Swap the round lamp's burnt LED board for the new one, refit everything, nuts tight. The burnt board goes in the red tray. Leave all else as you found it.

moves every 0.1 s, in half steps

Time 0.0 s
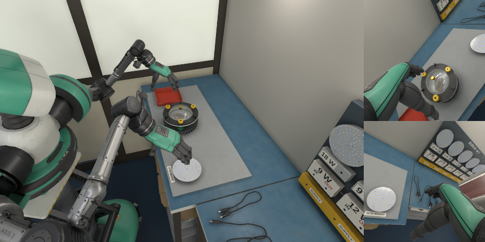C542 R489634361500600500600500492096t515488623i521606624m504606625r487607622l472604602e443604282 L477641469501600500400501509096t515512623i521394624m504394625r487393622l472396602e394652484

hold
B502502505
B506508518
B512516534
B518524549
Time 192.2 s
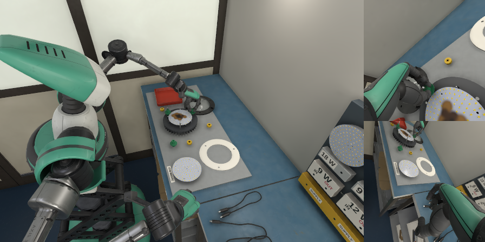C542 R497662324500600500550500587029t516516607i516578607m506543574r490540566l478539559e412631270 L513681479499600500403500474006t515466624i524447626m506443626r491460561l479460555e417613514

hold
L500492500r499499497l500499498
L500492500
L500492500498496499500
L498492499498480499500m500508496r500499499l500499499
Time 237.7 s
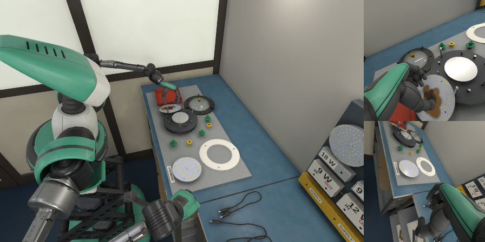C542 R496662324500600500550500587029t516516607i516578607m506543574r490540566l478539559e412631270 L483683497506594466403498477047t515489625i521421625m504433626r488427622l472399604e373633521

Lt500511500i500485500m500478500r500482500l499504502
Lt500516500i500485500m500478500r500486500l499495498
Lt500513500i500484499m500483500r500479500l499490495
Lt500517496i500484497m500484499r500482498l500488494
Lt500517493i500488495m500480493r500484496l500485491
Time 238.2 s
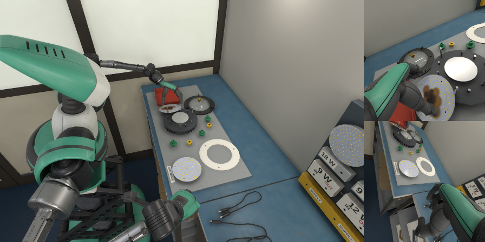C542 R496662324500600500550500587029t516516607i516578607m506543574r490540566l478539559e412631270 L483683497506594466403498477096t515509624i521396625m504399626r488397622l472398604e373633521

Lt500517491i500484490m500481490r500481490l500486490
Lt500517490i500481487m500479487r500481488l499486488
Lt498515488i500485490m500488491r500482487l497486486
L496502500503498499500t500503498i500497499m500498499r500497498l499496496
L488506500507494495500t500499500i500501501m500501501r500501501l500499499
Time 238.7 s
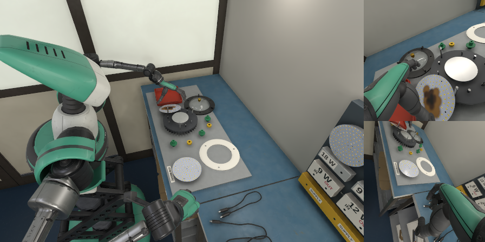C542 R496662324500600500550500587029t516516607i516578607m506543574r490540566l478539559e412631270 L483683497506594467403498476096t514533610i521375612m504375612r487372608l470378587e373633521

L482508499511492493500
L481510496511492493500
L486508496508494493500
hold
hold
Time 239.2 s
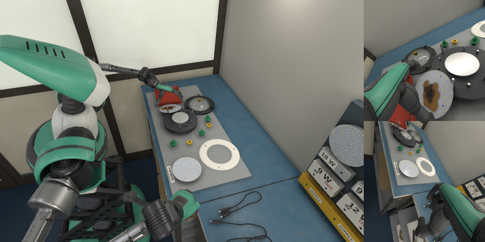C542 R496662324500600500550500587029t516516607i516578607m506543574r490540566l478539559e412631270 L480685497514596475405506471096t515530612i521377613m504376614r488375610l471380589e367636520

hold
L502516497500504500500
L503530490498508499500
L503532490
L502526492
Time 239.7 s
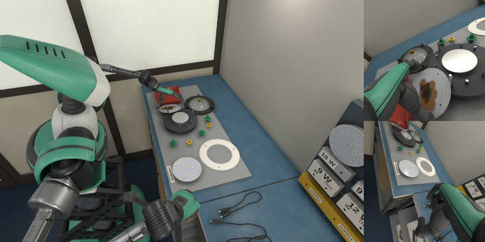C542 R496662324500600500550500587029t516516607i516578607m506543574r490540566l478539559e412631270 L480689495513596474404506474096t515530612i521377613m504376614r488375610l471380589e368635520

L501522494
L501520494
L500512496
hold
hold
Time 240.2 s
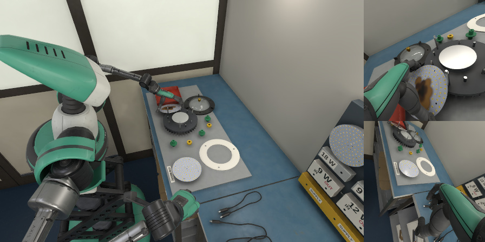C542 R496662324500600500550500587029t516516607i516578607m506543574r490540566l478539559e412631270 L481694494513596474404506474096t515530612i521377613m504376614r488375610l471380589e369635520

hold
Lt500496502i500504503m500504503r500505504l501504504
Lt500492505i500510507m500510507r500511508l501509509
Lt500493506i500501500m500500499r500505504l501505504
Lt500498501m500498497
Li500500499
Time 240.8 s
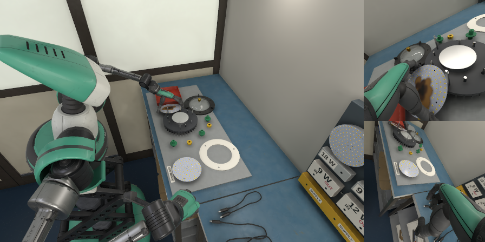C542 R496662324500600500550500587029t516516607i516578607m506543574r490540566l478539559e412631270 L481694494513596473404506474096t515526615i521379614m504379615r488382615l472386594e369635520

Lt500499499i500504502m500501501r500501500l500500501
Lt500497501i500503502r500502501l500501502
Lt500497502m500502502r500503501l500502502
Lt500496502i500502502r500502501l500502502
L500500500499502502500i500503502m500502501r500502501
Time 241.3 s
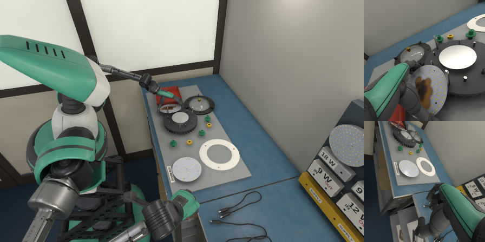C542 R496662324500600500550500587029t516516607i516578607m506543574r490540566l478539559e412631270 L481694494513596473404506474096t515524616i521380615m504380616r488384616l472388597e369635520

L500502500500502504500m500502501
L500502500500502504500t500497502i499505503m500502502r500501500l500501501
L501502498m500502502
hold
L500502500r500499500
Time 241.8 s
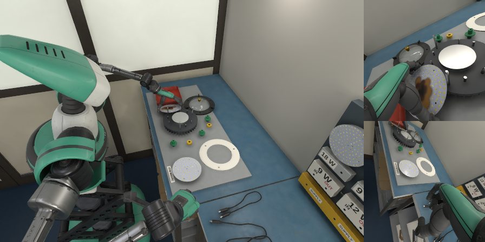C542 R496662324500600500550500587029t516516607i516578607m506543574r490540566l478539559e412631270 L481694494511596473403504475096t515524617i521380616m504381618r487385616l472389598e371634521

hold
Lt500494502i500506502m500502500
Lt500493502i500507503r500501501
hold
Lt499495502m500503501r500502501
Lr500503501
Li500508504
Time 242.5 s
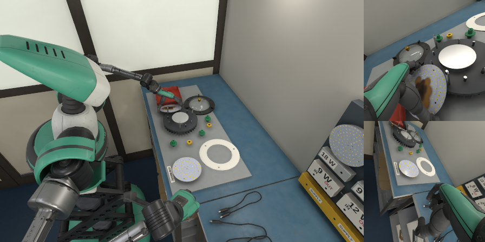C542 R496662324500600500550500587029t516516607i516578607m506543574r490540566l478539559e412631270 L481694494511596473403504475096t515521617i521380616m504382618r487385617l472389598e370635521

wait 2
L500498500
L500496500
L499496502
L499494502
L499494502
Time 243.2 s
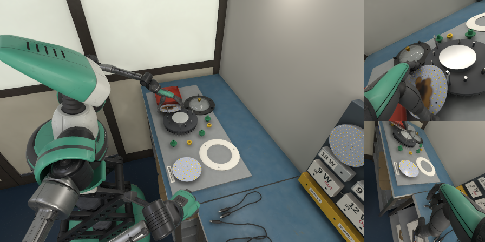C542 R496662324500600500550500587029t516516607i516578607m506543574r490540566l478539559e412631270 L481693494510596473403504475096t516521617i521381616m504382618r487385617l472389598e370635521

L500494500
hold
hold
Lt498496502i499506503
hold
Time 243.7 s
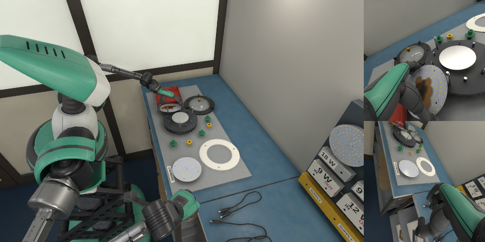C542 R496662324500600500550500587029t516516607i516578607m506543574r490540566l478539559e412631270 L481693494510596473403504476096t515522617i521381616m504382618r487385617l472389598e370635521

L499498502
L499496502
L501496503
L501494503
L499494502
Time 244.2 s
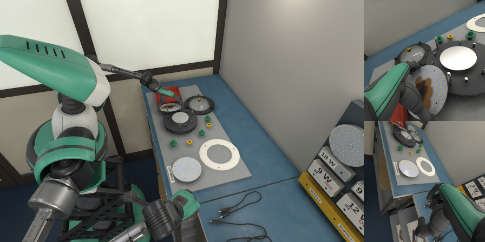C542 R496662324500600500550500587029t516516607i516578607m506543574r490540566l478539559e412631270 L481692495510596473403504476096t514523617i521381616m504382618r487385617l472389598e370635521

L499494502
Lt500495501i500505502r501503501
L499494502
hold
L500494500
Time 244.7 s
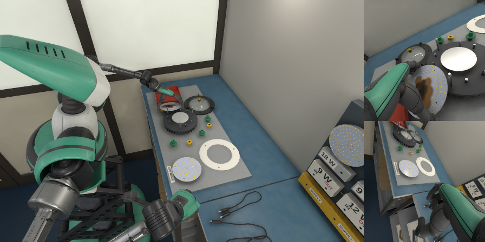C542 R496662324500600500550500587029t516516607i516578607m506543574r490540566l478539559e412631270 L480691495510596473403504475096t516521617i521380616m504382618r488385617l472389598e369635520

hold
hold
hold
L498486503505496503500
L498472508513494505500
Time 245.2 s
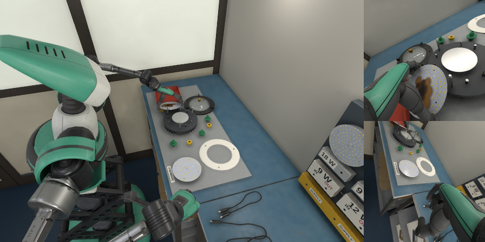C542 R496662324500600500550500587029t516516607i516578607m506543574r490540566l478539559e412631270 L480690495510596474403503475096t516520617i521380616m504382618r488385617l472389598e370635520

L498466511516494505500t497498501i499506503
L498468508516494505500
L497468510515494506500
L496470514515492506500
L498472524513486505500
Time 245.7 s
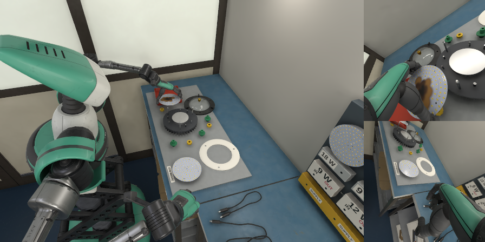C542 R496662324500600500550500587029t516516607i516578607m506543574r490540566l478539559e412631270 L479681500506599490405502467096t514522617i521381616m504382618r488385617l472389598e371633521

L493478535509480505500
L488484556507470504500
L485490573507460504500
L486492580507456504500t500497501i500505502r500503502
L486494580505458503500
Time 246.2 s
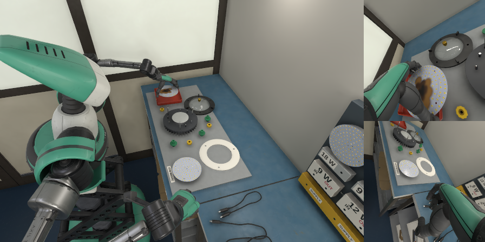C542 R496662324500600500550500587029t516516607i516578607m506543574r490540566l478539559e412631270 L476678515504600497419501442096t515522617i521381616m504382618r487385617l472389598e371633521

L486496580505456503500
L486500575506458506500r500505502
L489518554504470505500
L494538534503484502500
L498546515502494501500
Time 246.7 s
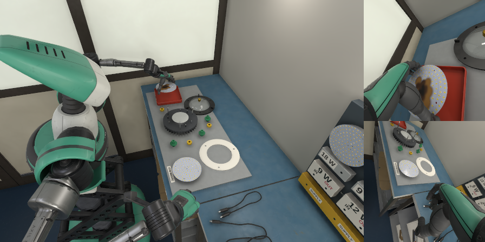C542 R496662324500600500550500587029t516516607i516578607m506543574r490540566l478539559e412631270 L473681532501600501440502420096t516521617i521381616m504382618r487386618l472389598e373632521

L498544503
L500526500
hold
hold
hold
L501502498
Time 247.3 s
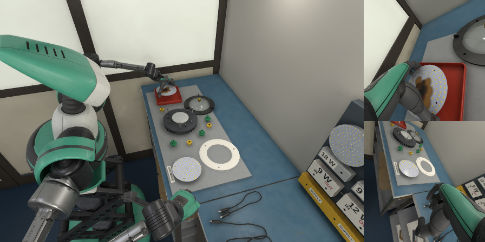C542 R496662324500600500550500587029t516516607i516578607m506543574r490540566l478539559e412631270 L473687532501600501441502420096t516521617i521381616m504382618r487386618l472389598e373633521

L503504499
L503508499t497497501r501504501
L504508498500502500500
L505508499
L505508499500502500500
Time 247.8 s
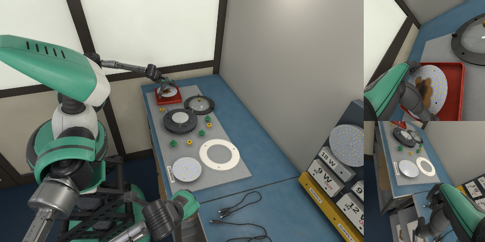C542 R496662324500600500550500587029t516516607i516578607m506543574r490540566l478539559e412631270 L475690532501600501440501420096t515522617i521381616m504382618r487386618l472389598e374633522

L504508500
L503508499
L501508498
L500510500
L499510502
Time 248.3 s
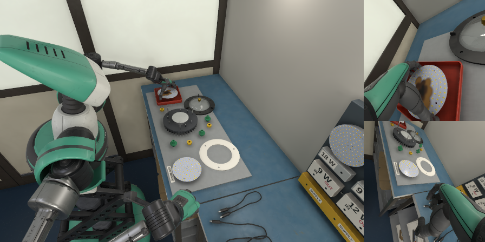C542 R496662324500600500550500587029t516516607i516578607m506543574r490540566l478539559e412631270 L475693532501600501440501420096t515522617i521381616m504382618r487386618l472389598e375633522

L500510500
L500508500
L500508500
L500510500
L500510500
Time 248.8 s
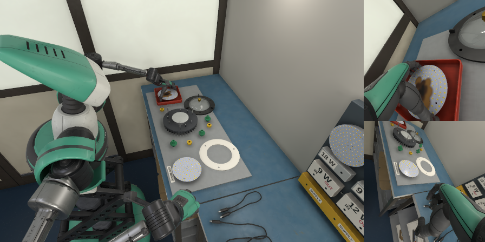C542 R496662324500600500550500587029t516516607i516578607m506543574r490540566l478539559e412631270 L475695532501600501440501420096t515522617i521381616m504382618r487386618l472389598e376633522

L498506499
L498502499
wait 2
L500502500t497498501i499503501m500502500r500502501
L500504500t499500500i500500501m500500501r500500501
Lt500501499i500499499m500499499r500499499l500499499
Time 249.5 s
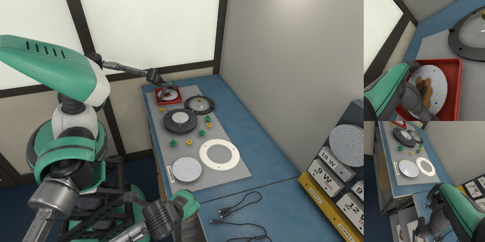C542 R496662324500600500550500587029t516516607i516578607m506543574r490540566l478539559e412631270 L475696532501600501440501420096t514522617i521380616m504381618r487385618l472389598e376633522

Lt500501499i500499499m500498499r500499499l500498498
L500506500t500503498i500498498m500498498r500498498l500497497
Lt500503498i500497498m500497498r500498498l500496496
L498504499t499505497i500497497m500496496r500497497
Lt500504497i500499499m500497497l499496496
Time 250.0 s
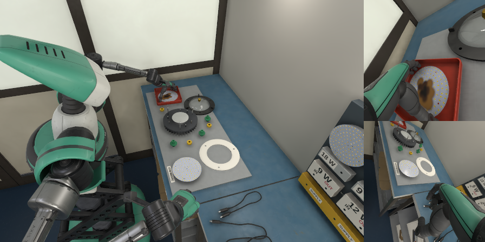C542 R496662324500600500550500587029t516516607i516578607m506543574r490540566l478539559e412631270 L475697532500600501440501420096t514526615i521376613m504377615r487382615l473389597e376633522

Li500501500m500500499r500498499
Li500501501m500501501l499496496
L500496500t502503497m500500501r500496498l499495496
L500474500t502503498r501496497l499493494
L500452500t501501500
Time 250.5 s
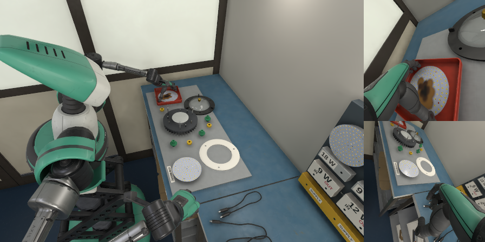C542 R496662324500600500550500587029t516516607i516578607m506543574r490540566l478539559e412631270 L475695532501600501440501420096t515531611i521377613m504376614r487377612l472384594e376633522

L500438500l499495495
L500430500t500499501
L500428500
L502432497500502500500
L504442477500506500500
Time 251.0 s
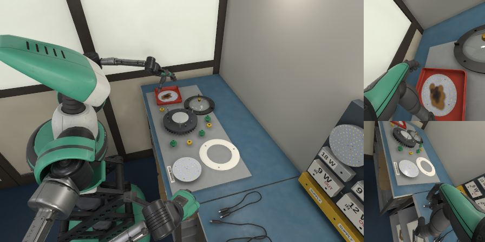C542 R496662324500600500550500587029t516516607i516578607m506543574r490540566l478539559e412631270 L475677532501600501439502421096t515530612i521377613m504376614r488376610l471379589e374631522

L509454452500512500500
L516474421500520500500
L519492395500524500500
L521500385500526500500
L522500383499528502500
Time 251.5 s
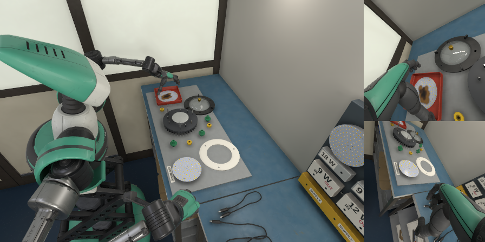C542 R496662324500600500550500587029t516516607i516578607m506543574r490540566l478539559e412631270 L479671510502600502426502433096t515530612i521377613m504376614r488376610l471379589e380629522

Re502500501 L521500385499528502500e550478501
L521500385498528499500e557476498
L521498385498528499500e562474497
L522500383499528502500
L522498383500528500500
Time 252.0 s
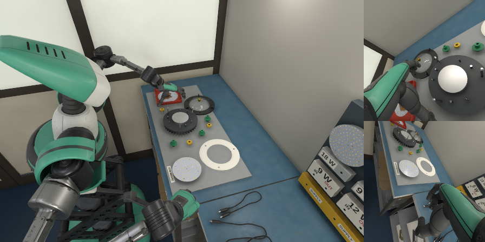C542 R496662324500600499550500587029t516516607i516578607m506543574r490540566l478539559e412631270 L485671478501600501411502455096t515530612i521377613m504376614r488376610l471379589e397623522

L521500385498528499500
L521500385498528499500e583476472
L521498385498528499500e586476464
L521498385498528499500e584480459
L521500385498528499500e585484450
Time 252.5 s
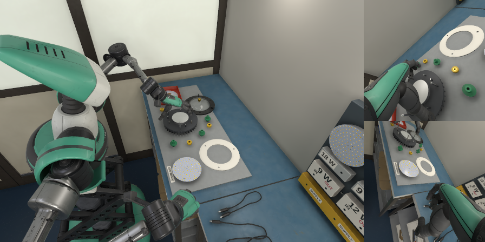C542 R496662324500600499550500587029t516516607i516578607m506543574r490540566l478539559e412631270 L490671450502600501403502477096t515530612i521377613m504376614r488376610l471379589e420617513

L522500383500528500500e583484444
L521500385500528500500e578490441
L521498385498528499500e572494436
L521500385498528499500e566492430
L524498384498528499500
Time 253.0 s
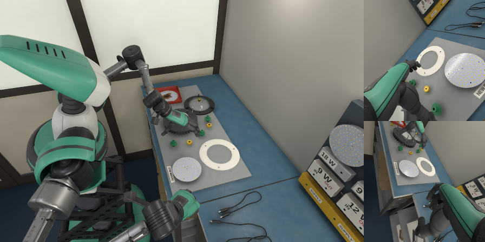C542 R496662324500600499550500587029t516516607i516578607m506543574r490540566l478539559e412631270 L496671418501600501400501503096t515530612i521377613m504376614r488376610l471379589e441614496

L520502387498526499500
L517514399498524499500
L517528420498522499500e536514442
L510544450498514499500
L506558478
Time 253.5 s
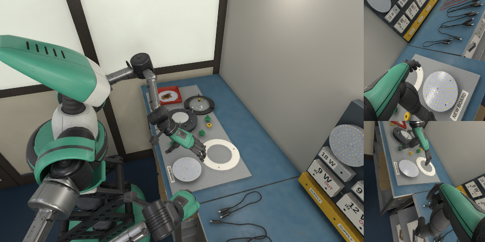C542 R496662324500600500550500587029t516516607i516578607m506543574r490540566l478539559e412631270 L501677391501600500403501526096t515530612i521377613m504376614r488376610l471380589e453617479

L503560495
L501554503
L499532502
hold
hold
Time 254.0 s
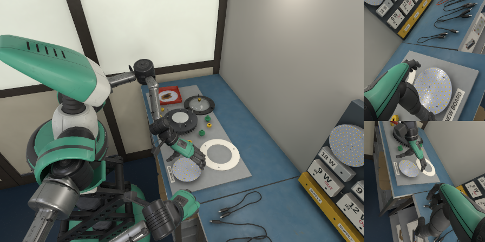C542 R496662324500600500550500587029t516516607i516578607m506543574r490540566l478539559e412631270 L501688390501600499403501526096t515530612i521377613m504376614r488376610l471380589e454623478

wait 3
L501498503
hold
L500498500
hold
hold
L504512498
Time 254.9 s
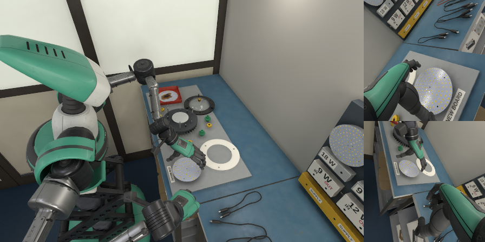C542 R496662324500600500550500587029t516516607i516578607m506543574r490540566l478539559e412631270 L502687390501600499403501526096t515530612i521377613m504376614r488376610l471380589e454623478

L508526493e506506485
L506530494
L504524498
L500522500
L500522500
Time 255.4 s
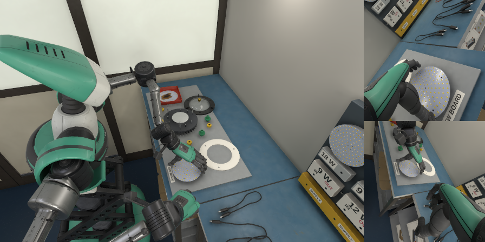C542 R496662324500600500550500587029t516516607i516578607m506543574r490540566l478539559e412631270 L503694389501600499403501526096t515530612i521377613m504376614r488376610l471380589e455626476

L498514499
hold
hold
hold
Lt500496503i500506504m500506504r500506504l501505505
Lt500492506
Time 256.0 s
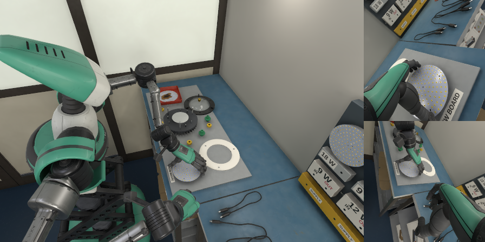C542 R496662324500600500550500587029t516516607i516578607m506543574r490540566l478539559e412631270 L503696389501600499403501526096t515529613i521378614m504377615r488377611l471381590e456627476

Lt500490507i500506504m500506504r500505504l501505505
Lt500496504i499500500m500505504r500505503l500505504
Lt500504497i500501501m500501500r500505504l500505504
Lt500501498i500504502
hold
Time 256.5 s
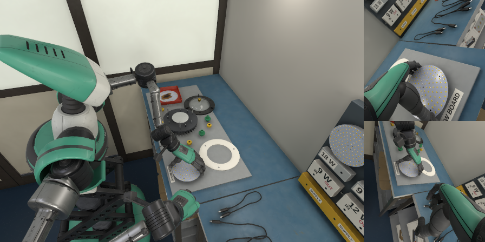C542 R496662324500600500550500587029t516516607i516578607m506543574r490540566l478539559e412631270 L503696389501600499403501526096t515528615i521381616m504383619r488386618l472389598e455627476

Lt500497501m500501500
Lt500495502i500504502m500503502r500502501l500502501
Lr500503501
Li500506503m500503502l500502501
Lr500503501
Lt498499500
Lt498497502i499508504m500503501r500503501
Lt498496502
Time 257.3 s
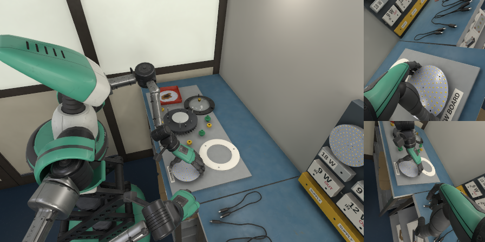C542 R496662324500600500550500587029t516516607i516578607m506543574r490540566l478539559e412631270 L503696389501600499403502526096t516524616i521382617m504384620r487387619l472392599e455627476

L502500501
Lr501503501
L500498500
hold
L500496500
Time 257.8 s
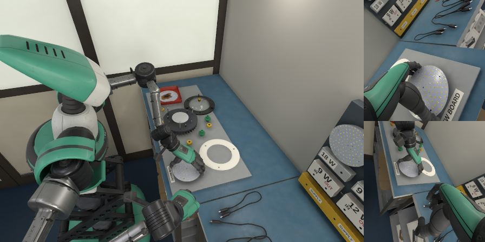C542 R496662324500600500550500587029t516516607i516578607m506543574r490540566l478539559e412631270 L503695389501600499403502526096t516523617i521382617m504384620r487387619l472392599e455627476

L500494500t497497500i500509503
hold
L500496500
L500494500
hold
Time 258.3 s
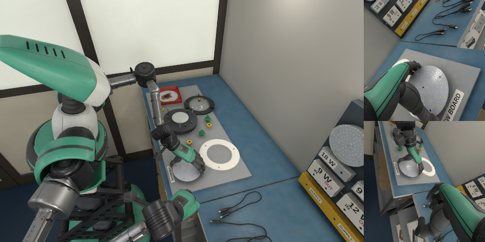C542 R496662324500600500550500587029t516516607i516578607m506543574r490540566l478539559e412631270 L503694389501600499403501526096t516522617i522382617m504384620r488387618l472392599e455626476

L499496502
Lt497499500i499508504m501504501r501505502
L500498500
hold
hold
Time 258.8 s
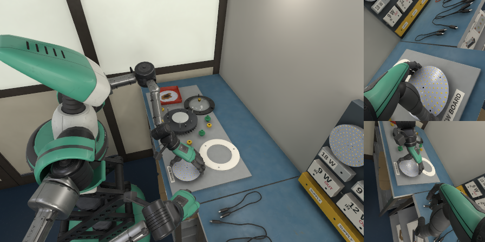C542 R496662324500600500550500587029t516516607i516578607m506543574r490540566l478539559e412631270 L503694389501600499403501526096t515523617i521383618m504384620r488387619l472392599e455626476

hold
hold
L500496500
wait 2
L498496499
hold
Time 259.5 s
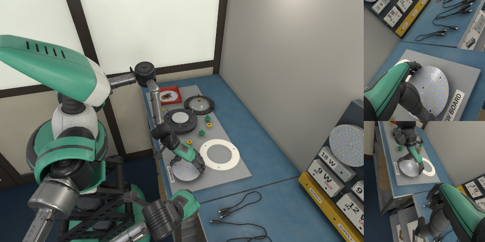C542 R496662324500600500550500587029t516516607i516578607m506543574r490540566l478539559e412631270 L503693389501600499403501526096t515523617i521383618m504384620r488387619l472392599e455626476

L500496500t498499500i499509503m500503500r501506502
hold
Lt499497501i499509504m500504501l500500501
Lt502493503i500502501m500503502r499499500
Lr499499500l500502502
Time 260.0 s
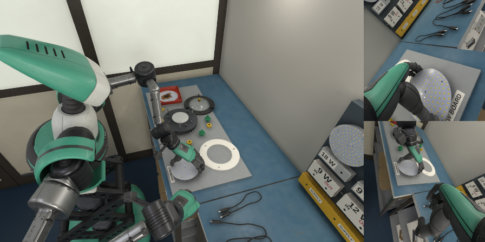C542 R496662324500600500550500587029t516516607i516578607m506543574r490540566l478539559e412631270 L503693389501600499403501526096t514518618i521391621m504389621r488392620l472392600e455625476

Lt501494502i500501501m500502501l500503502
Lt499497502
L499498502t503503500i500497499m500497499r500495498l500497498
Lt504511496i500490494m500489494r500489494l499489492
L500498500t503514493i500485490m500485491r500487491l499486488
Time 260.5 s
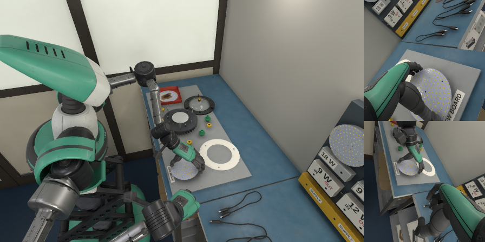C542 R496662324500600500550500587029t516516607i516578607m506543574r490540566l478539559e412631270 L503693389501600499403501526096t517520619i521387620m504386620r488387618l472390598e455625476

Lt498513492i500487491m500488492l499490491
L497496501t495508492r500492493l500495495
L495496501t497503496l499496495
L492496502502500501500t499500499
L492496502t501499501
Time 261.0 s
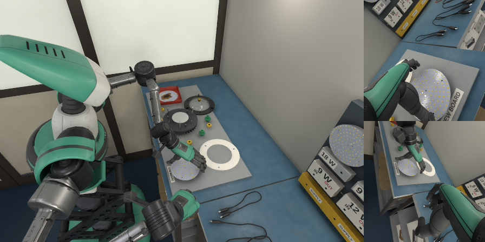C542 R496662324500600500550500587029t516516607i516578607m506543574r490540566l478539559e412631270 L502692389501600500403501526096t514533610i521374611m504374612r488374608l471381591e455625477

L489496503501500503500
L489496503
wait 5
L498500499
hold
hold
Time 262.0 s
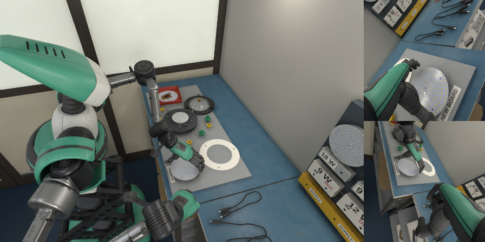C542 R496662324500600500550500587029t516516607i516578607m506543574r490540566l478539559e412631270 L500691390500600500403500526096t515532611i521374611m504374612r488374608l471381590e455625477

hold
L498504503
L496510507
L497514505
L499514502
L499514502e501500498
